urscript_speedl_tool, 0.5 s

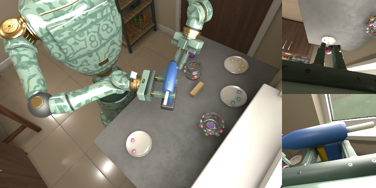R 29 551 353, 97 0 -24, -24 -1 -97, 50. L 62 596 496, -40 81 -44, 73 -1 -68, 18. Base. Camera 1625, -13 84 52, 99 16 0

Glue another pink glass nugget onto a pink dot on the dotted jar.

speedl(in_tool([-0.065, -0.096, 0.057, 0.06, 0.01, 0.00]), a=5) # right
rq_move(143) # right
speedl(in_tool([0.065, -0.020, -0.127, 0.29, -0.38, -0.99]), a=5) # left
rq_move(220) # left
set_base([0.000, 0.000, 0.000])
